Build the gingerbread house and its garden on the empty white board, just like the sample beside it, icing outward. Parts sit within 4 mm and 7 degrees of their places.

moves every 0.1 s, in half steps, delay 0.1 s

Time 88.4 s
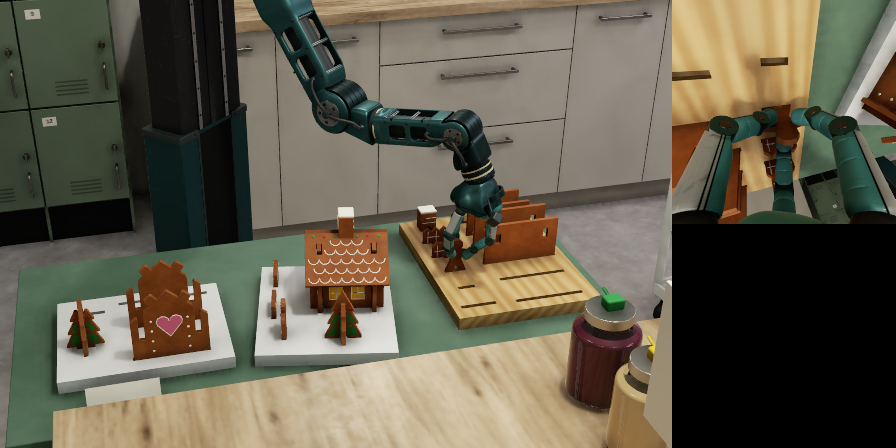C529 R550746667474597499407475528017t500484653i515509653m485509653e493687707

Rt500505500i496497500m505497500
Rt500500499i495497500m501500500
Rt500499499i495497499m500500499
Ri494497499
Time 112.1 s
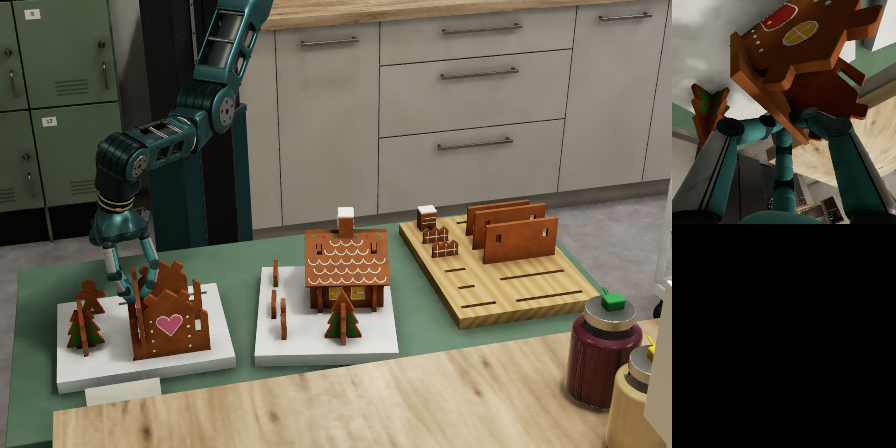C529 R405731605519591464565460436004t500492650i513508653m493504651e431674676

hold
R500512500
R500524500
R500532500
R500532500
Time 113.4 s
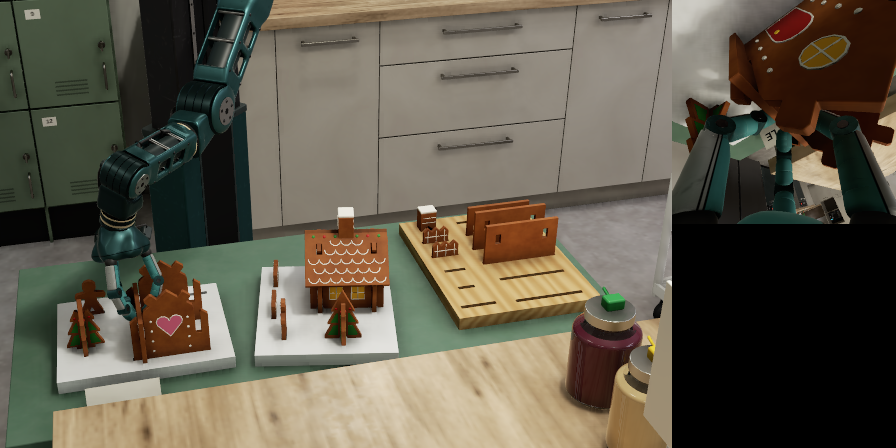C529 R405740605519591464565460436022t500480652i517510652m484509652e431674675

Rt500499500m499501500
Rt500501499
Ri499500500m501499500
Rt500501500
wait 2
R499488506
R498474511
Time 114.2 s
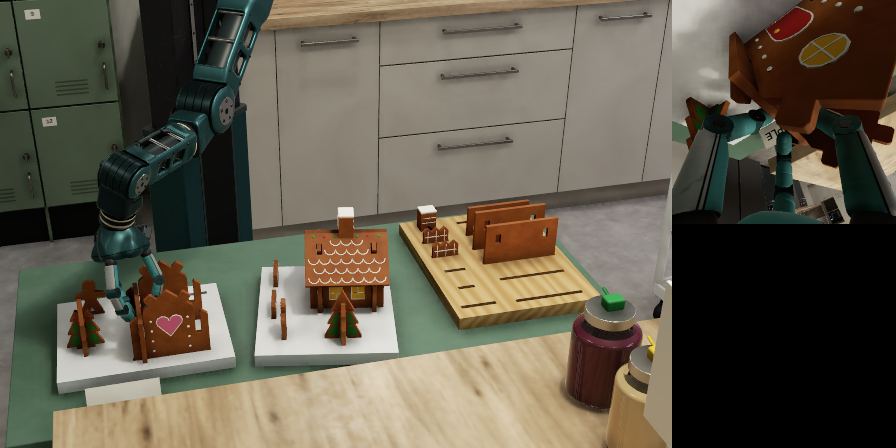C529 R405739605519591464565460436026t500479653i519511653m481511652e431674675

R495460517
R497452519499496504500
R509440515499484518500
R528434509500472535500
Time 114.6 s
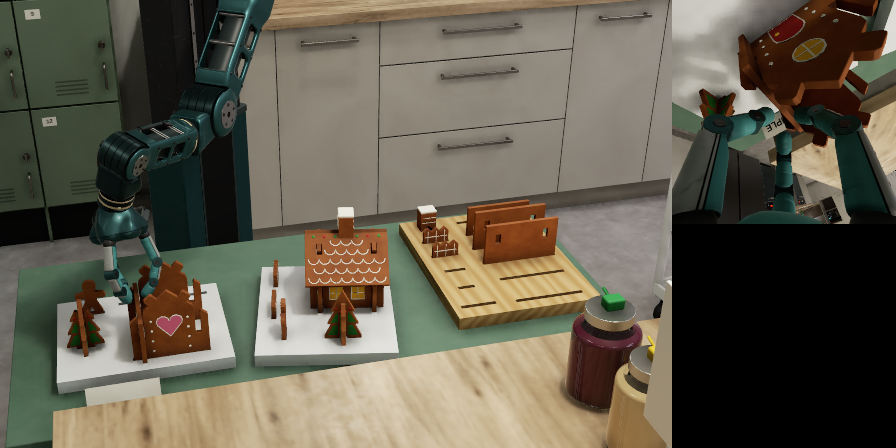C529 R404731609518591463568462437026t500479653i519511653m481511652e432677678

R554436515502462542500
R574448529502456542500
R593462550505452538500
R604474568510450535500
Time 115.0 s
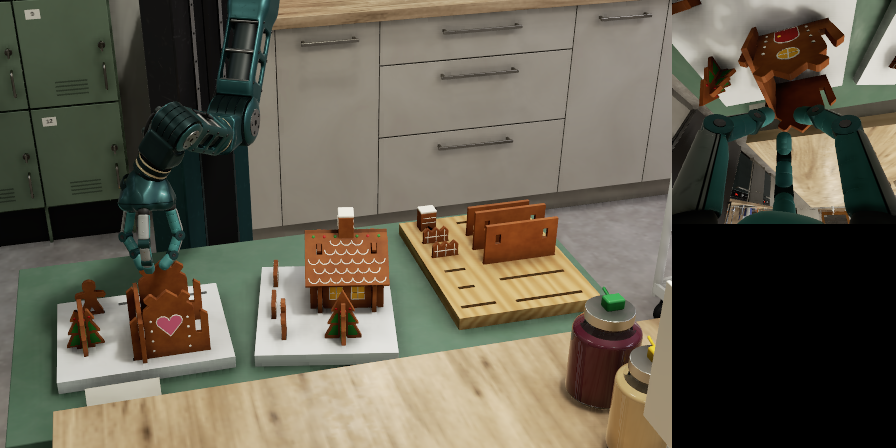C529 R417718615499594467592488463026t500479653i519511653m481511652e446687687

R606486580514452530500
R605496586515452526500
R606504588516452521500
R605508586517450517500
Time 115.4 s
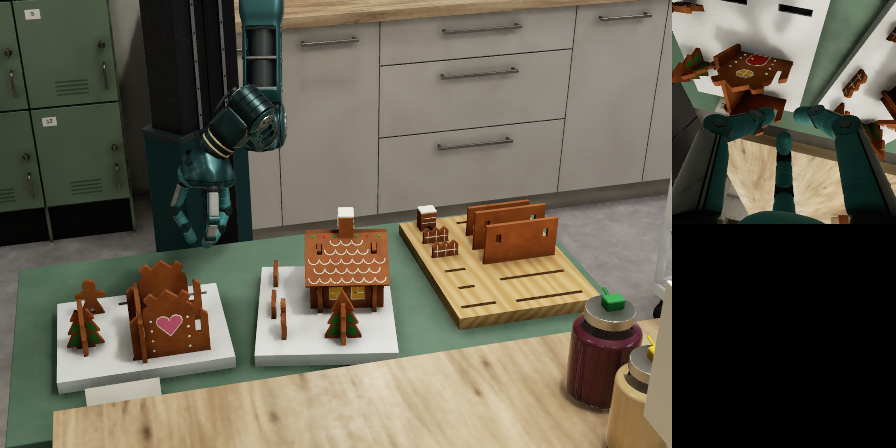C529 R439716632491596474600508495026t500479653i519511653m481511652e458695703

R605510586519448513500
R605512586518444511500
R605512584518440509500
R608514580518438509500
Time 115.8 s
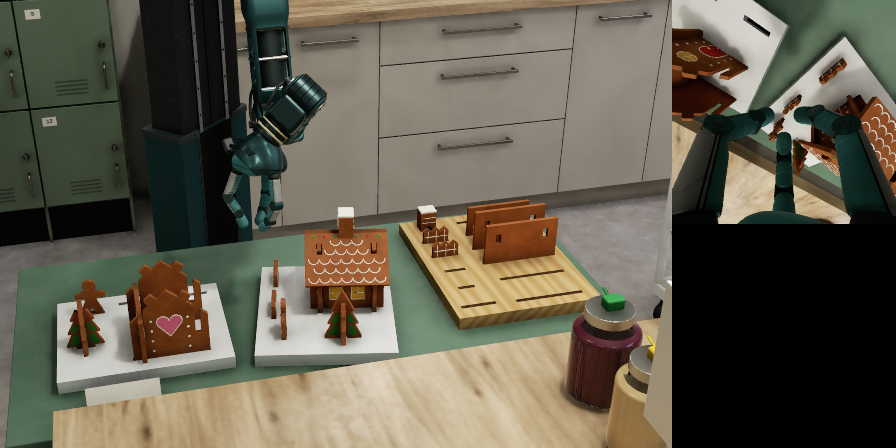C529 R460718650490598482593516534026t500479653i519511653m481511652e461698718

R611516575518436507500
R615516572515436505500
R618516568514436501500
R621514563512438500500
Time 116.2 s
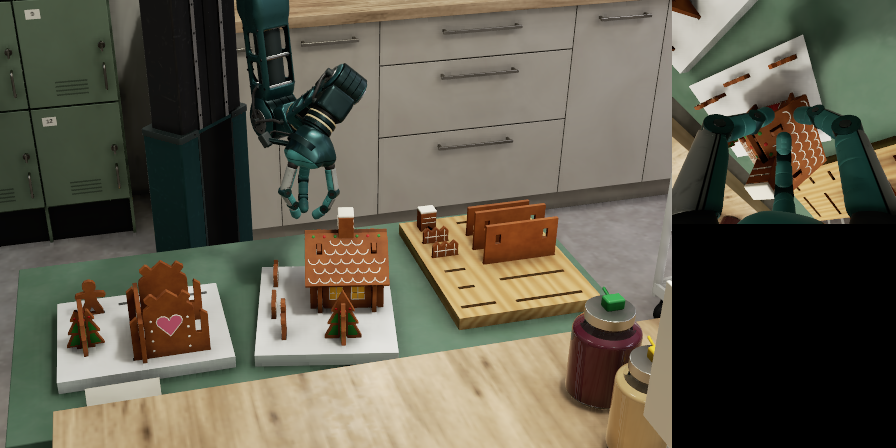C529 R483721665491599488568515572026t500479653i519511653m481511652e460699726

R623514561510440498500
R625512558510444498500
R627512558508448497500
R626512556505450495500
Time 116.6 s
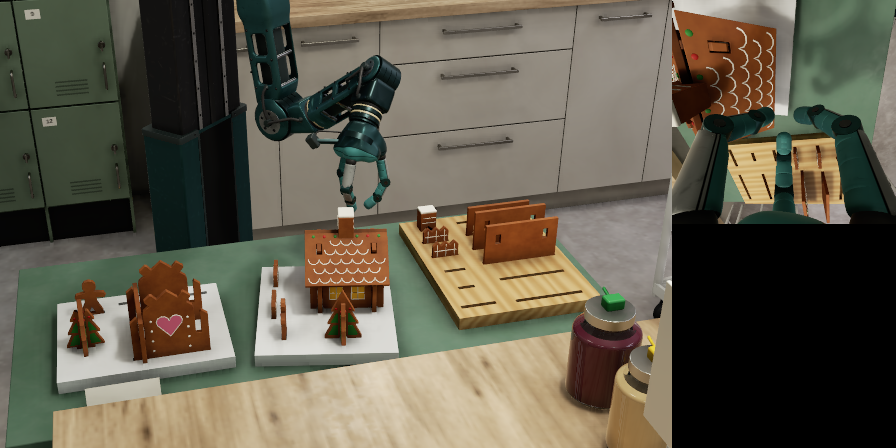C529 R508723677495599491535510593026t500479653i519511653m481511652e465698726

R626510556505454493500
R627510558505458493500
R627508558503464493500
R625510558501468494500
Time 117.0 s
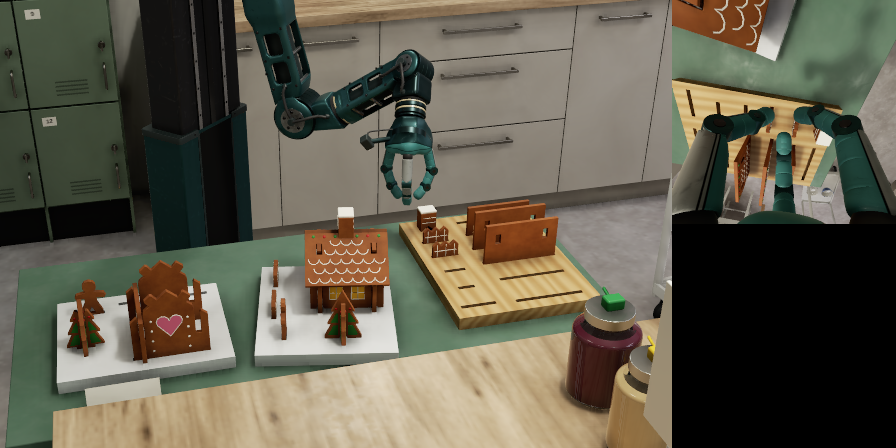C529 R533725689501600492506507600026t500479653i519511653m481511652e476697725

R625510560502470491500
R625512560502472491500
R625514560503474493500
R621520559502476498500
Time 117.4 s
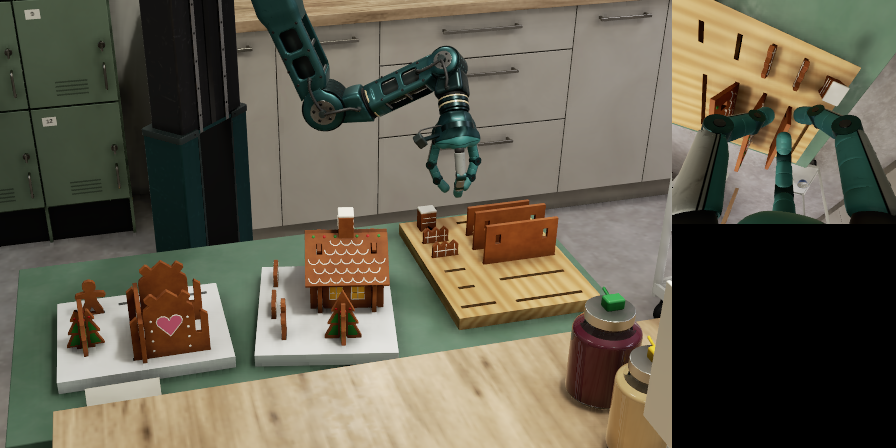C529 R558727701506600494487507599026t500479653i519511653m481511652e490692728

R603528552502482502500
R579532540501488504500
R549532524501492506500
R525526512501496506500
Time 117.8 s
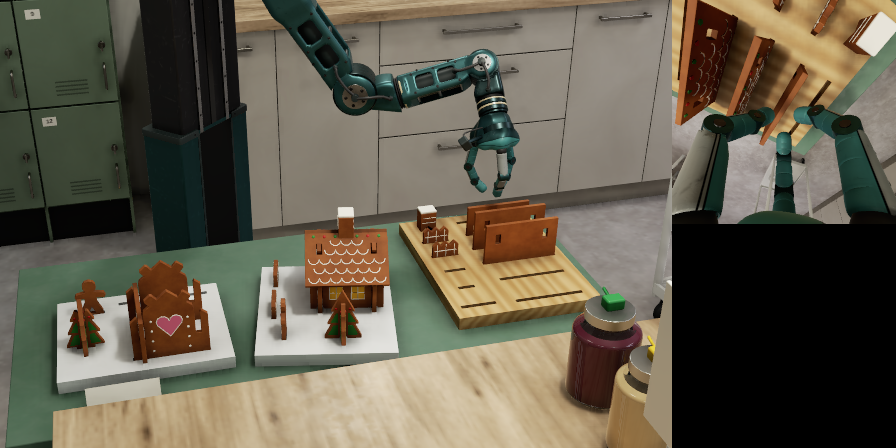C529 R574733709503600495477506597026t500479653i519511653m481511652e503685730

R509514502
R502504502
hold
hold
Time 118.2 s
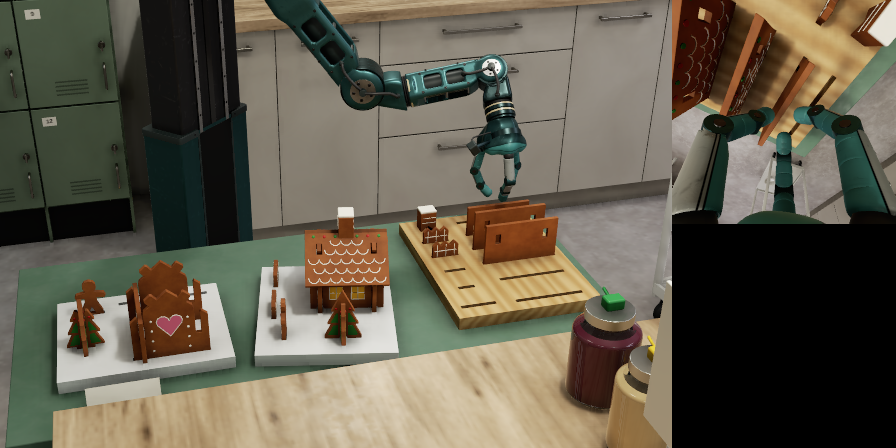C529 R576735710501600495476505597026t500479653i519511653m481511652e505683730

R500510500
R500518500
R498528498
R500532498500498500500t500503500i497498500m502499500
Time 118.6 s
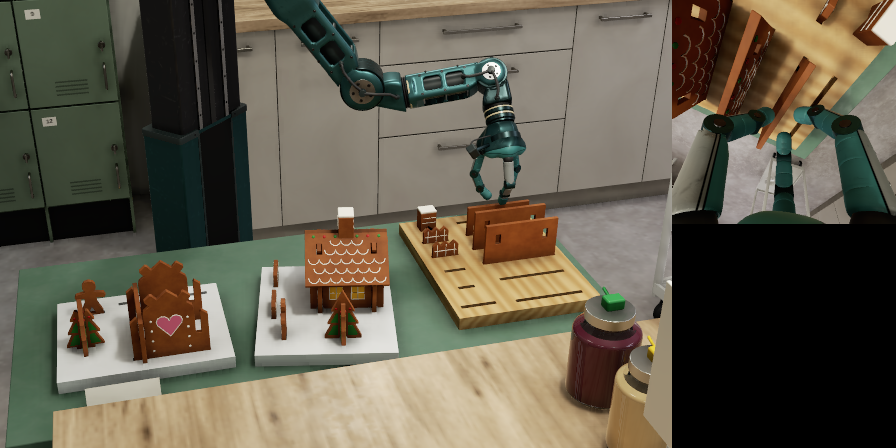C529 R576738710501600495476505597026t500479653i519511653m481511652e505684730

R498532500t500505500i495497500m504498500
R500524500t500505500m504498500
R500514500t500505500i495497500m504497500
Rt500505500i495497500m504497500
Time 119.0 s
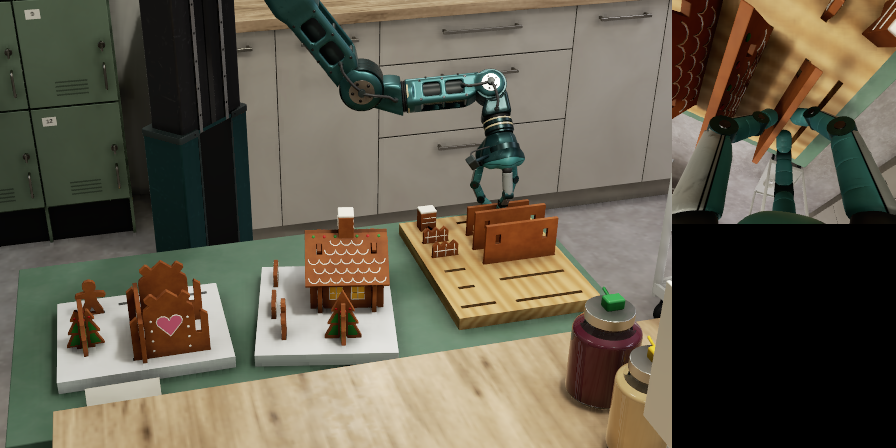C529 R575743710501600495475505597016t500484653i514508653m485509653e504684730

Rt500505500i495497500m504497500
Rt500500499i494496499m505497500
Rt500499499i493496498m500500499
Ri492496498
